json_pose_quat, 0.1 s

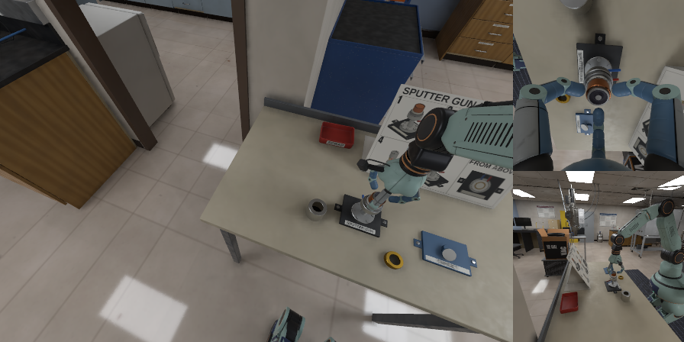R 434 108 126, 0 0 -100, 97 -26 0, 43, tips 0 -29 133, 26 15 133, -25 15 132. Base. Camera 34 249 638, 47 30 -83, 54 -84 0
{"arm": {"position": [0.434, 0.108, 0.126], "rotation": [0.000, -0.793, -0.609, -0.002], "gripper": 0.043, "thumb": [0.000, -0.029, 0.133], "index": [0.026, 0.015, 0.133], "middle": [-0.025, 0.015, 0.132]}, "base": [0.000, 0.000, 0.000]}

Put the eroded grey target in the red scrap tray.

{"arm": {"gripper": 0.033, "thumb": [0.000, -0.026, 0.132], "index": [0.024, 0.014, 0.132], "middle": [-0.023, 0.014, 0.131]}}
